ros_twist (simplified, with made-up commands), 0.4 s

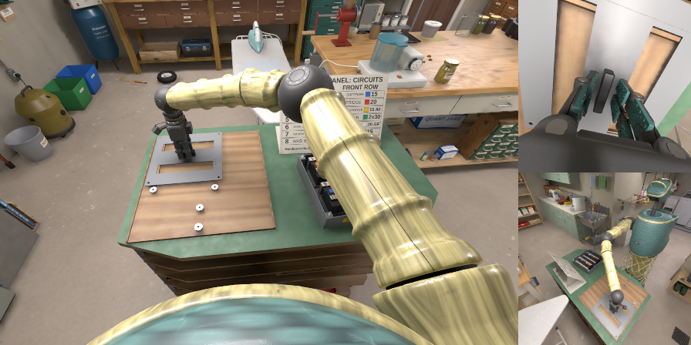R 824 279 925, 0 0 -100, 100 8 0, 34. Base. Head -1 48. Camera 129 -1 1566, 67 -1 -74, -2 -100 0

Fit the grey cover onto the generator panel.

twist: {linear: {x: 0.000, y: -0.001, z: -0.006}, angular: {x: 0.00, y: 0.00, z: 0.00}}
gripper: {position: 0.007}
cmd_vel: {linear: {x: 0.000, y: 0.000}, angular: {z: 0.000}}
head: {pan: 0.00, tilt: 0.00}
